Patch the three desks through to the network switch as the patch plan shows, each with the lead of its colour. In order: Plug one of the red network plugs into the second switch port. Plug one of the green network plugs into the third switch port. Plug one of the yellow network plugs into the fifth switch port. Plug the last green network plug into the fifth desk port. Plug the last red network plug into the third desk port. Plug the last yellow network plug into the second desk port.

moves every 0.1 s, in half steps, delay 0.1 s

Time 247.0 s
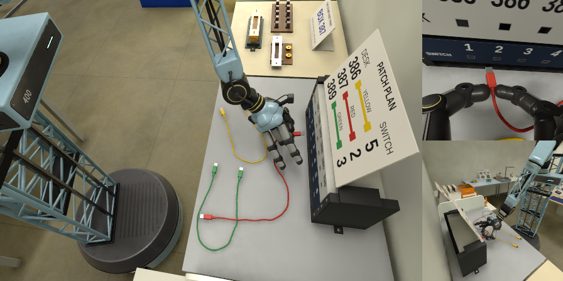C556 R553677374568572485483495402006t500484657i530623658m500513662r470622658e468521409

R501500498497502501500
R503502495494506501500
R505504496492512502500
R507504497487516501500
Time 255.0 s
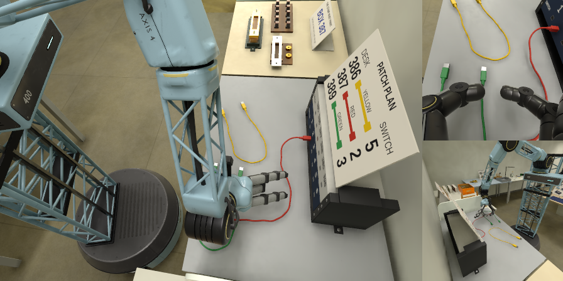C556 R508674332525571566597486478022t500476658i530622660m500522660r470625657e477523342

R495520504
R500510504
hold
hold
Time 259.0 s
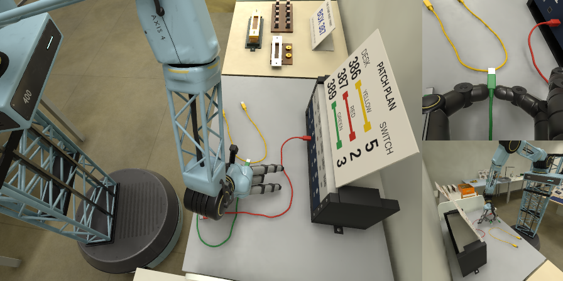C556 R514680344539571559589487457006t500482657i530602674m500512660r470607671e478524347

R551472524502556501500t500513492m500479486e489458538
R550476525502558501500t500515491i500506496m500476485e490462548
R550478525503558502500e490466556
R549480524503558502500t500516490m500475484
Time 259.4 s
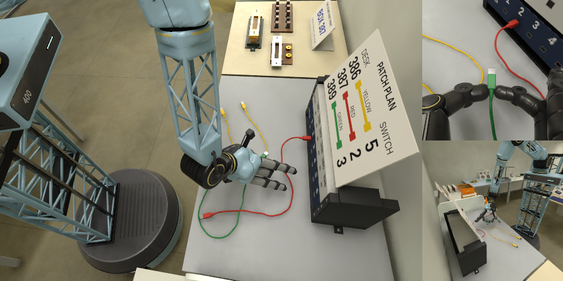C556 R525674349558571540564490424006t500483657i530601674m500512660r470603673e476514355

R546488525502558501500
R546494528503558499500e491490584
R545504529503556499500e493506596
R543514530502554501500e493518603
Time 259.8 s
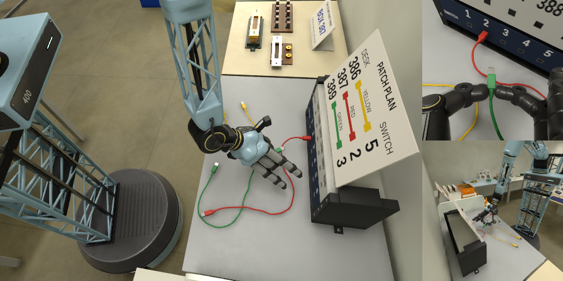C556 R536671354568571514526494404006t500483658i530602674m500512661r470603673e474510369

R542522527500548500500e495530597
R545524522501540498500e496538588
R546522513500530500500e497538567
R546516506498518499500e500532540
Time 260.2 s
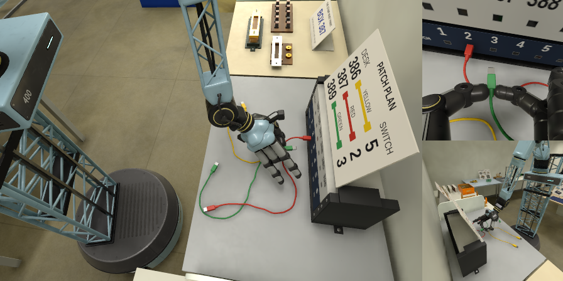C556 R545675359569572492492497400006t500483658i530602674m500512661r470603673e473515386

R535510501498508499500
R524504499
R513500499t500515491m500477485
Rt500511494i500504498m500482489r500503498
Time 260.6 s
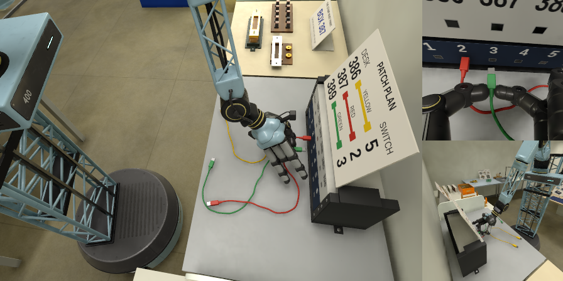C556 R553678359568572486483496401006t500483658i530602674m500512661r470603673e473519391

Rt500508496i500503498m500487493
Ri500504497m500488493r500504498
hold
Ri500507495r500506496
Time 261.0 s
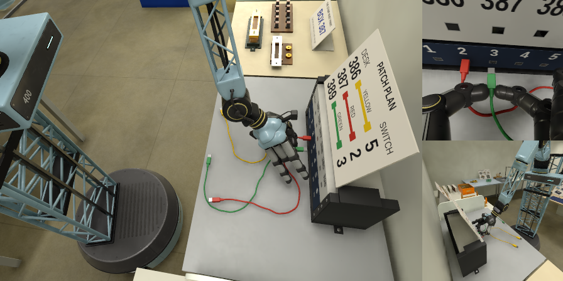C556 R554678359568572486483496401006t500483658i530605672m500512661r470603674e473519391

Ri500513491r500507495
Ri500513490r500508494
Ri500511491r500510493
Ri500508493r500511492
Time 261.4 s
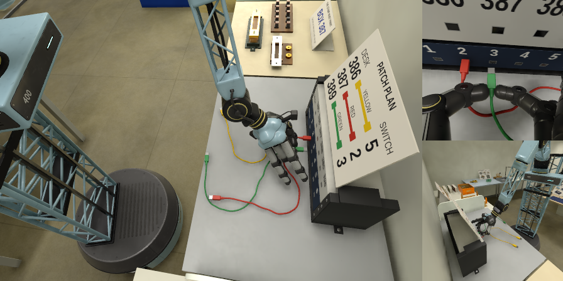C556 R554678359568572486483496401006t500483658i530616664m500512661r470610668e473519391

Ri500508493r500510491
Rr500506495
hold
hold
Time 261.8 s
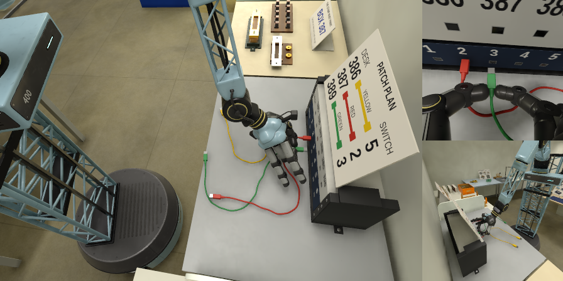C556 R554678359568572486483496401006t500483658i530625656m500512661r470620662e473519391

hold
hold
R504502498499504502500
R508504498497506501500
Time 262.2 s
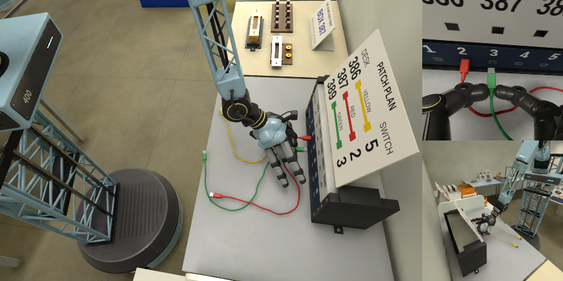C556 R554678359568572486483496401006t500483658i530626655m500512661r470623659e473519391

R513502499497506501500
R513500499497506501500
R511500498499506502500
R508502498
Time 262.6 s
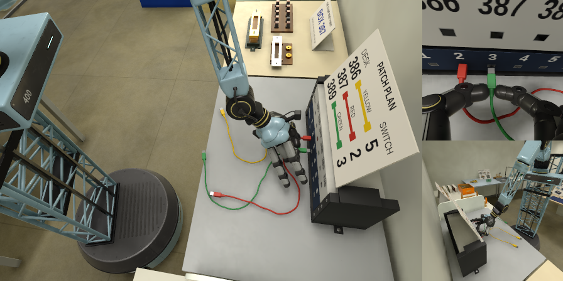C556 R556678358567572482479494402006t500483658i530626655m500512661r470623659e473521395

R511498498
R511498498
R514498497
R518500498
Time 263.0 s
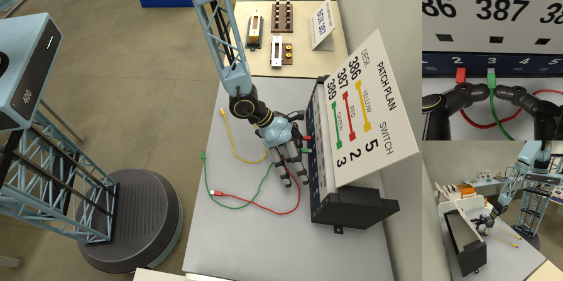C556 R558679358566572481478494403006t500483658i530626655m500513661r470623659e473522395

R521500497
R524500496r500504496
R527502496
R529502495
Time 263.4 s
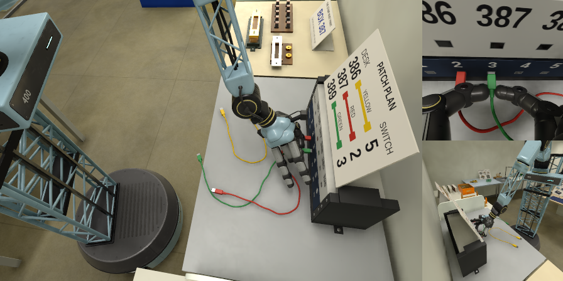C556 R559678358566573481478494403007t500483657i530626655m500513660r470623658e473522394

Rr500504496
hold
hold
hold
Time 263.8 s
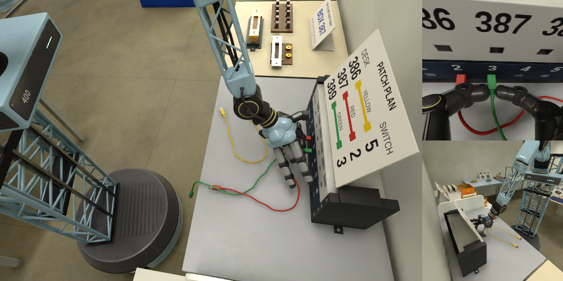C556 R560678358566573482479495402007t500484657i530626655m500514660r470625657e474522392

hold
hold
hold
R514504497
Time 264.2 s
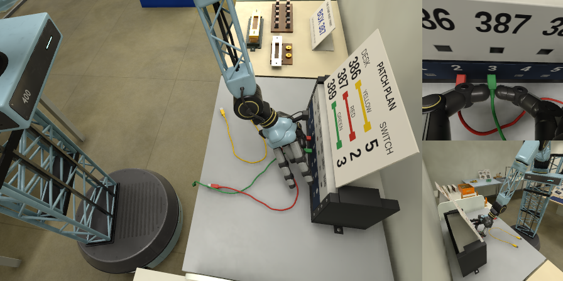C556 R560678358566573482479495402007t500484657i530626655m500514660r470625656e474522392

R506504499
R501504498498502499500
R497504501
R497504501
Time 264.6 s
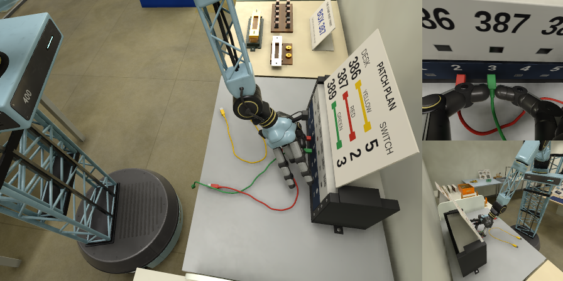C556 R560678358567572482479495402006t500483657i530626655m500513660r470626656e474522393

hold
hold
hold
hold
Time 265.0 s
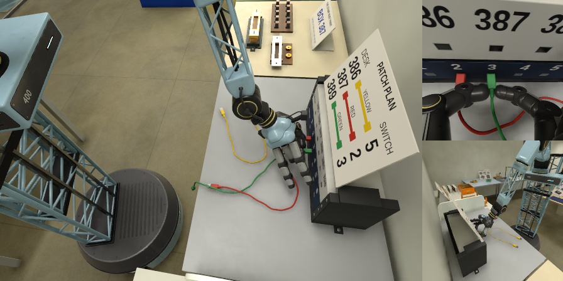C556 R560678358567572481478495403006t500483658i530626655m500513661r470626656e474522393

hold
hold
hold
hold
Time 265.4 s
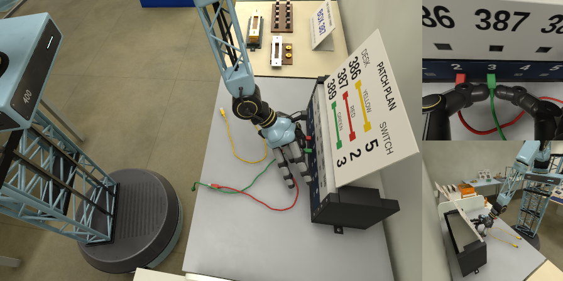C556 R560678358567572481478495403006t500483658i530626655m500513661r470626656e474522393

hold
Rm500489494r500502498
R498500499t500503498m500495497r500501499
Rt500499500m500500501r500501500
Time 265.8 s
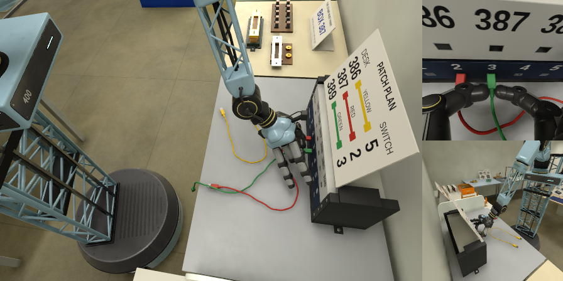C556 R560678358567572481478495403006t500483658i530626655m500513661r470626656e474522393

R497498501m500501500
R493490503t500499500
R490480505500498500500t500498500m500502500e492482509
R480470513500490500500t500496500i500500501m500505499e491466496
